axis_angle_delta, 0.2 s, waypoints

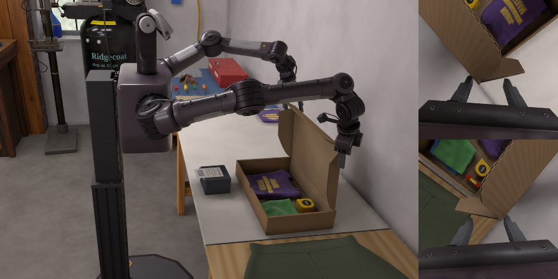R 706 -301 310, 23 22 -95, 63 71 31, 59. L 693 140 310, 25 -20 -95, -67 67 -32, 60. Base. Camera 47 -1327 902, 16 89 -43, 99 -16 4

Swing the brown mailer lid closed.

right position: -1.4 0.0 -0.5
left position: -1.3 -0.1 -0.3; rotation: 0.62 -0.78 -0.02 0.7
base: 0.0 0.0 0.0
